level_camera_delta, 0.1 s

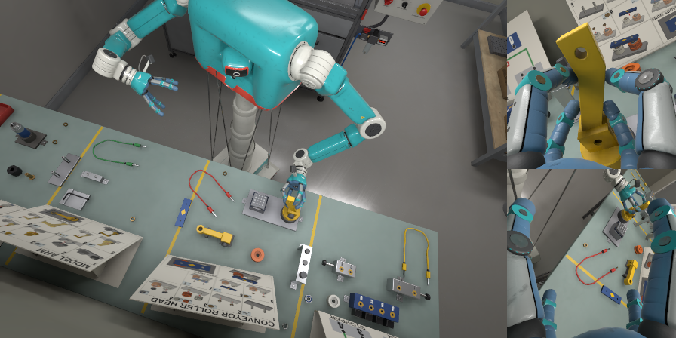R -246 758 637, 84 51 -17, -22 3 -98, 126, tips 0 -73 123, 72 0 123, 0 72 123, -72 0 123. L 231 949 310, -31 -2 -95, -90 -31 30, 38, tips 0 26 123, 25 0 123, 0 -25 123, -26 0 123. Base. Camera 1080, 8 90 43, 100 -9 0

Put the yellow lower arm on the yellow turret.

R500500500 L503499507500500500519t500509500i511500499m500489500r491500500 B500500500
